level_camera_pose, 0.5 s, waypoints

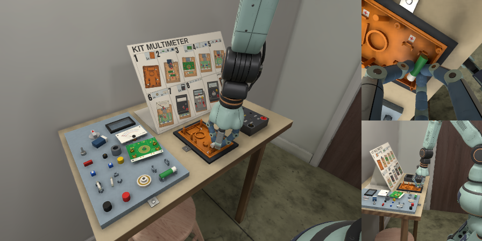R 114 385 451, -7 99 10, 59 12 -80, 7, tips 0 -22 147, 6 3 145, -6 3 146. Camera 399, -1 55 83, 100 1 0
R529596363493599510559512420007t500500500i500500500m500500500

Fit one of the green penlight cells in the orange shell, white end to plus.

R528597363493599509560512421000t500512495i488493492m513493492
